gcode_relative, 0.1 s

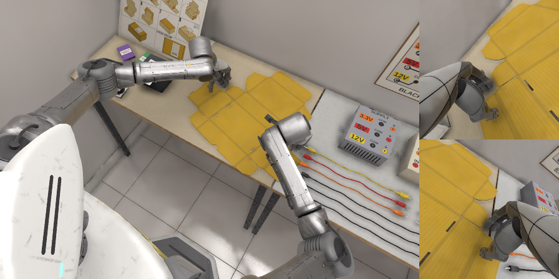R 665 -171 826, -20 6 -98, 94 -26 -21, 49, tips 13 18 134, 25 84 136, 6 84 135, -11 84 131. L 764 190 826, -20 5 -98, -94 26 21, 49, tips 13 -18 134, 25 -84 136, 6 -84 135, -11 -84 131. Base. Camera 122 -209 1751, 40 28 -88, 55 -84 -2

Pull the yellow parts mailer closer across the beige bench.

T1 G91 G1 X0.0 Y0.0 Z0.0 A0.0 B0.0 C0.0 S48.9
T2 G91 G1 X-0.2 Y-0.3 Z-0.4 A0.0 B0.0 C0.0 S49.3
